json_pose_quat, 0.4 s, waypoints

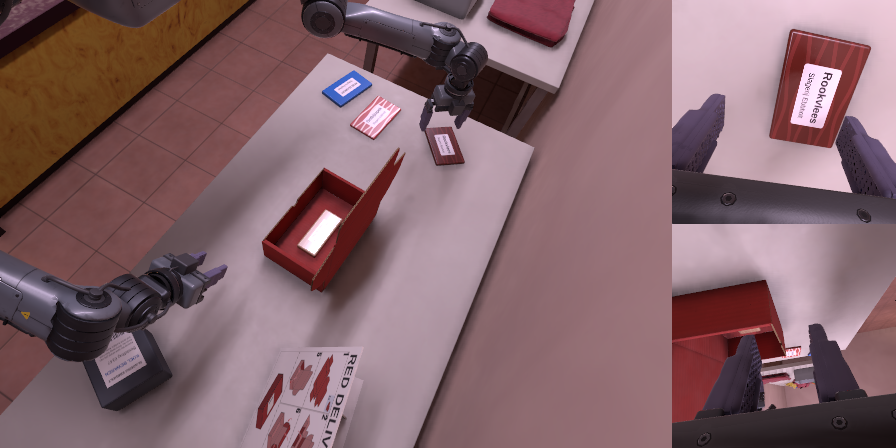R 247 -263 960, -1 70 -71, -100 0 1, 42. L 474 429 897, 0 0 -100, 76 65 0, 94. Base. Camera 570 -443 1732, -18 45 -87, 85 51 9
{"right": {"position": [0.247, -0.263, 0.960], "rotation": [0.266, -0.653, 0.655, 0.272], "gripper": 0.042}, "left": {"position": [0.474, 0.429, 0.897], "rotation": [0.002, -0.416, -0.909, 0.000], "gripper": 0.094}, "base": [0.000, 0.000, 0.000]}

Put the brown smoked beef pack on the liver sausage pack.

{"right": {"position": [0.248, -0.258, 0.959], "rotation": [0.270, -0.653, 0.653, 0.272]}, "left": {"position": [0.475, 0.434, 0.899], "rotation": [0.003, -0.416, -0.910, -0.002]}, "base": [0.003, 0.047, 0.000]}
